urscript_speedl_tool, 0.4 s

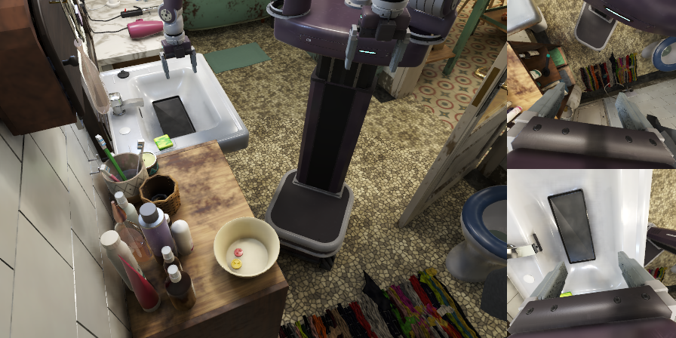R -269 685 1101, 0 100 0, 92 0 40, 94. L 280 416 706, 0 100 0, 99 0 -11, 94. Camera 1632, 0 75 67, 100 -1 0

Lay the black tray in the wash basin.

speedl(in_tool([-0.001, 0.001, -0.004, 0.00, 0.00, 0.00]), a=5) # right
rq_move(0) # right
speedl(in_tool([0.000, 0.000, 0.000, 0.00, 0.00, 0.00]), a=5) # left
rq_move(0) # left
